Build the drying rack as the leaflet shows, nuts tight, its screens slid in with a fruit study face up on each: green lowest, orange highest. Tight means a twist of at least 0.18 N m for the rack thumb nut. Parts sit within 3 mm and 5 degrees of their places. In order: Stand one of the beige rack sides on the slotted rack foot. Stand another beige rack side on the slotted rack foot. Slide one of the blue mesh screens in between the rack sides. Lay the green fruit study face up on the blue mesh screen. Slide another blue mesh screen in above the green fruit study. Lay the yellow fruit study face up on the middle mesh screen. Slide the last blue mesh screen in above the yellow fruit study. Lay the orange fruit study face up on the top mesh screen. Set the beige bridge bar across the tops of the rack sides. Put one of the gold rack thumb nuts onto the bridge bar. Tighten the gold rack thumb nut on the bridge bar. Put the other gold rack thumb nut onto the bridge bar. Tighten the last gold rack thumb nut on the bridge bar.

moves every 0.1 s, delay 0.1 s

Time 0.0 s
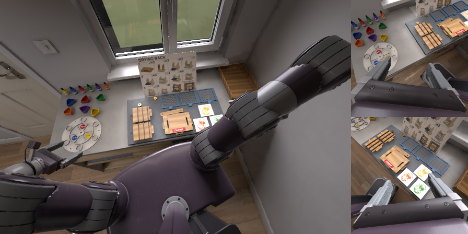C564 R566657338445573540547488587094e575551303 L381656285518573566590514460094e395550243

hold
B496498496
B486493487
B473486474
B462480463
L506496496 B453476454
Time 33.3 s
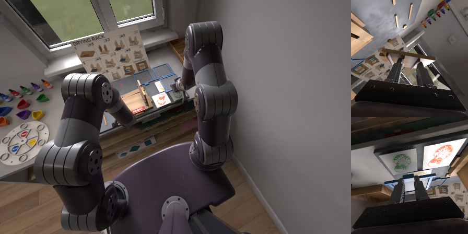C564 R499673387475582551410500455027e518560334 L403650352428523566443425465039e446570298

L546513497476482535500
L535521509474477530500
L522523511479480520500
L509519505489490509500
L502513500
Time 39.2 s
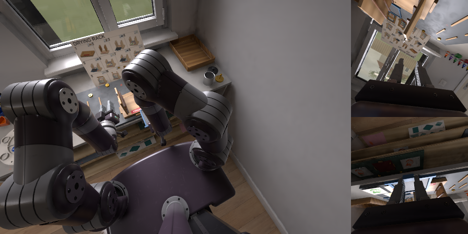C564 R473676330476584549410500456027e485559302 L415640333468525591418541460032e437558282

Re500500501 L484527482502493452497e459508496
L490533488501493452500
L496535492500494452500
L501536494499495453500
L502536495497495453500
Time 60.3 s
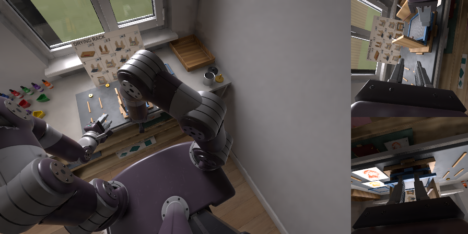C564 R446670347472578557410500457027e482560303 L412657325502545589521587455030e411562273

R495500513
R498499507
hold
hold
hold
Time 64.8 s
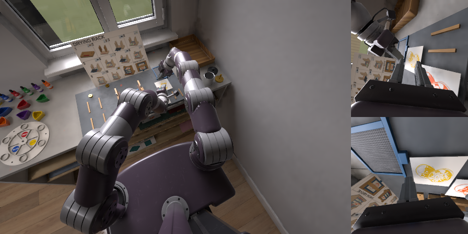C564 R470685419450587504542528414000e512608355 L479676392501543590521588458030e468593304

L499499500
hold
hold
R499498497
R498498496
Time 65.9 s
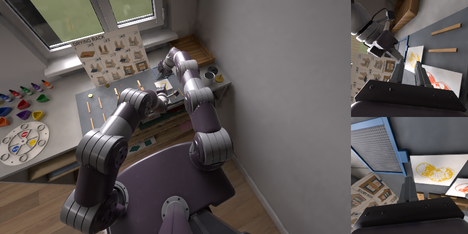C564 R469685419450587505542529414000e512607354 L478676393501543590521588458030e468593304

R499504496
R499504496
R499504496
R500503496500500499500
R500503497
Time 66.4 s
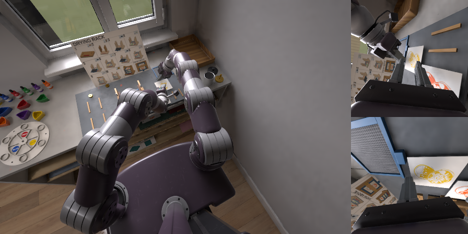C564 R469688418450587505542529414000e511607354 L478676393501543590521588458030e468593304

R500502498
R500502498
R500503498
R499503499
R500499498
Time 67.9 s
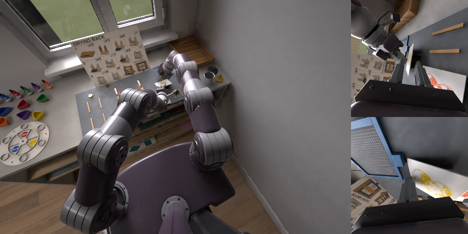C564 R469689418451587504543528414000e511608354 L478677394501543590521588457030e468594305

L499506515
L500505513
L500505511500500500500
L500503506
hold
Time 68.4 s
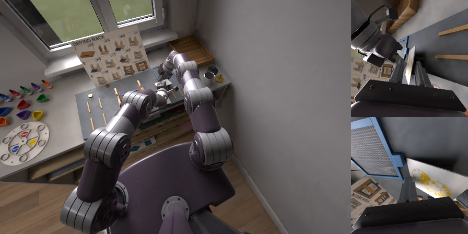C564 R469689418451587504543528414000e511608354 L478681403502545589521587455030e466601308

L500498499
hold
L499499499500500500470
hold
hold
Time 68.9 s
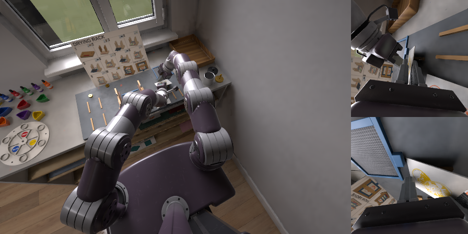C564 R469689418451587505543529414000e511608354 L478681404502545589521587455001e466602308

hold
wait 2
R499478504
R500459509500502502514 L500497498
R502465508500514510500 L502487492
R505486503500527518521 L505477484
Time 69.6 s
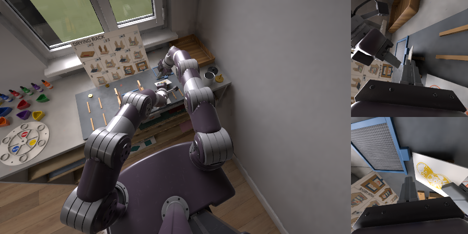C564 R469681420450586505541529414007e512604354 L478681403502545589521587455001e466602308

R510496501499536521500 L509472467
R513498502497540520514 L511472451
R515499502495541516500 L512473442
R515501501493541513505 L512475441
R516503499489541510500 L512476441501500501500
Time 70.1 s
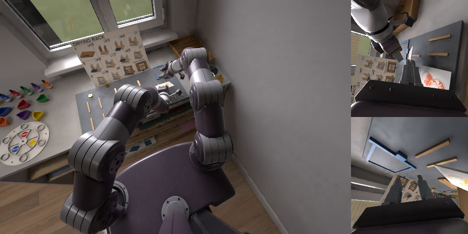C564 R473677422438568540472528408042e517590350 L483668384503545589521587455001e470582299

R517503498486541508500 L510477442
R518504498483540505500 L500479446
R516504496482536502500 L487483452
R509502497488523500500 L469490460
L454495468
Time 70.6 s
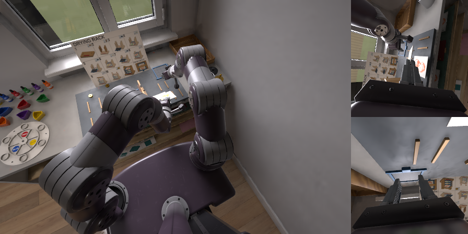C564 R482680423463573557418503443047e512583346 L487657358503545589520587456001e474566283

L444498472
L441499473
L440499472e459497505
R500499498500501500500 L444499474
R500499499 L465500483
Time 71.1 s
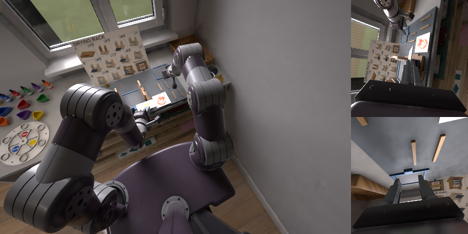C564 R484680422471577556411500455047e511583345 L462656340503545589520587455001e457561281

L487500493
L498499499
hold
hold
hold
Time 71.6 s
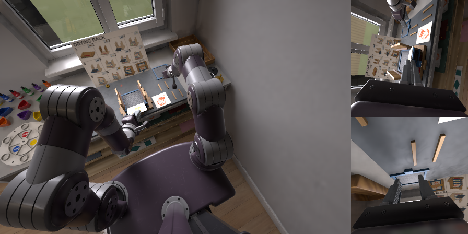C564 R484681422472578557410500456047e511583345 L450656335502545589520587456001e449562282

R499499499
hold
hold
R500499499
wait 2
R497507506 L493503512
R494515513501499501500 L487506524500499500500
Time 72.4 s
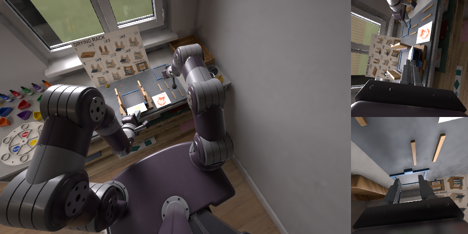C564 R484681423472578557410500456047e511583346 L450656335502545589520587456001e449562282

R492520516 L484507530
R494517515 L485505530
R496511510 L486503527
R497506506 L488502524
L489502522
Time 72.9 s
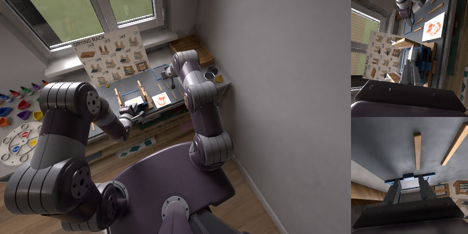C564 R481690429471577557411499455047e510594351 L442660349502545589521587456001e443566287

L489503521
L491504517500500499500
L494503512
R500499499 L496501506
hold
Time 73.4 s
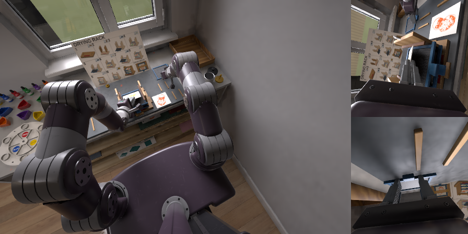C564 R480690430471577557411500455047e509595351 L437662360502545589521587456001e439569291

hold
hold
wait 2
R500499498500500500460 L501500499
R500498498500500500460 L502501499
R502490499501500500460
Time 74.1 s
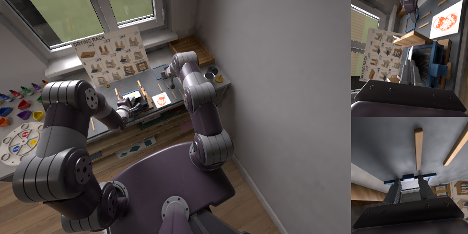C564 R480690431471577557411500455030e509595352 L437662360502545589521587456001e438569292

R504479498500500501490
R506464487499503504490
R507453473497507506490 L500499498500500500519
R509455458497508506500 L500499498
R509467445497508506500 L500500498
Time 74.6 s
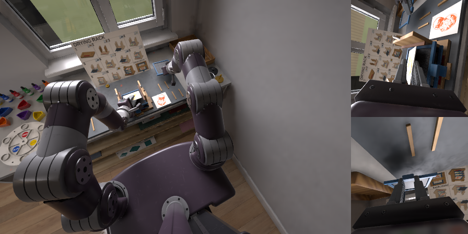C564 R483674424470576557408493461027e511581347 L437663360502545589521587456020e439570292

R509479438497508506500 L500503497
R508487436497507505500 L501506495
R508490436497506503500 L502507495
R509490436497507502500e505480454 L502507495e501504503
R509490435496506501500e505480453 L502504493
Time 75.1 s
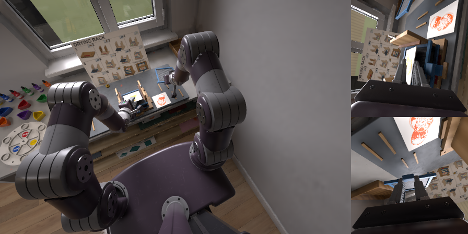C564 R489664392471576559405484474027e515562326 L438665359502545589521587456020e439572293

R509491435495505499500 L503501491
R509490435494504497500e502474465 L504497491e501500499
R509491435493503496500 L504497490
R507491436494500495500 L504497490
R505493439495498494500 L506497487
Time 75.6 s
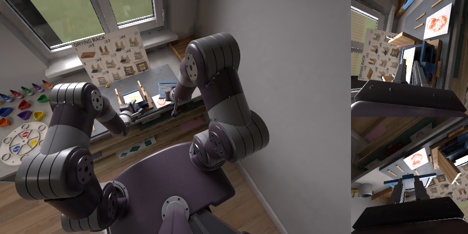C564 R494659358479581554402486483027e518550304 L439666355502545589521587456020e440572293

R503495462497498496500 L509491481
R502498485 L509487475
L494486475
L477488479
L468489480
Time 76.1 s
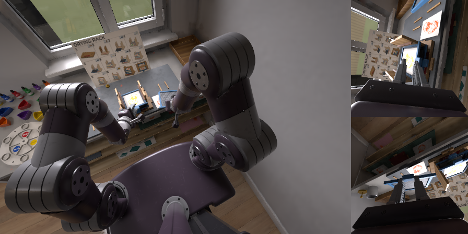C564 R495657346482584551402490481027e519544294 L441661346502545589521587456020e441567288

L469490481
L481493488
hold
hold
hold
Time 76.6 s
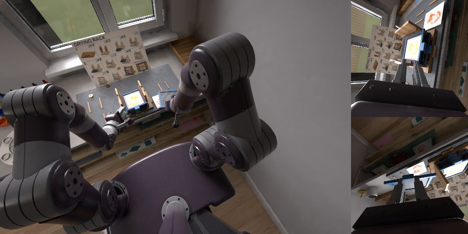C564 R496657346482584551402490482027e520544294 L430657338502545589521587456020e431563283

hold
L499499499
R489498489500495498500 L490495492500500501508
R472497471501488495500 L473487481
R456497461502483494500 L460482472501499500505
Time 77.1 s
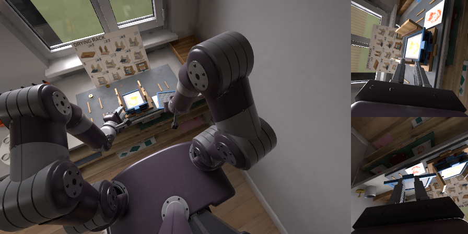C564 R492657342481584550403492477027e518544294 L427656336502545589521587455028e429562281

R444499465503481495500 L456480469
R452501477502485497500 L465485475
R476501489501492499500 L483492488
L497498498
R502499500e495498504 Le500500499
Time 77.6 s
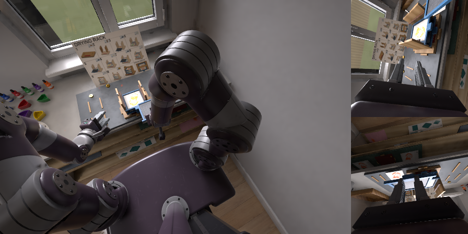C564 R474657331477584549410501456027e506543292 L412649325501544590521587457030e417555268

hold
hold
hold
hold
hold
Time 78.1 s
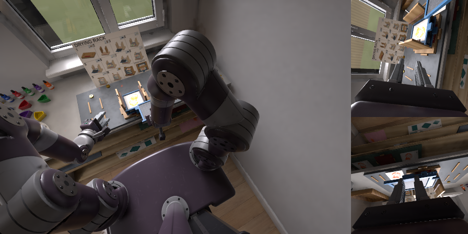C564 R473658330476584549411500455027e504543292 L412650325501544590521588456030e417556267

R502499500 L502499501
R502499501 L502499501
hold
L501499499
R501500499
R498500498e505503495 Le505500494
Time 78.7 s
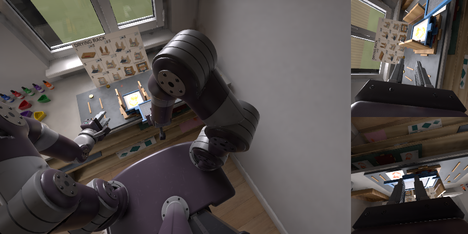C564 R473658331476584549411500455027e504543292 L412650325501544590521587456030e417556267

R483501491500500501500e494504494
R468502485
R461502485500499501500
R463504492500498502500
R471503508501499502500
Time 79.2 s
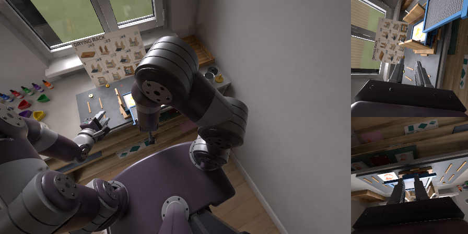C564 R461658326475584549411500455027e497544290 L412649325501544590521587456030e418555267

R480503524503500502500
R484503532504500503500
R485503534504500503500
R485503533504500502500
R485503532503500502500
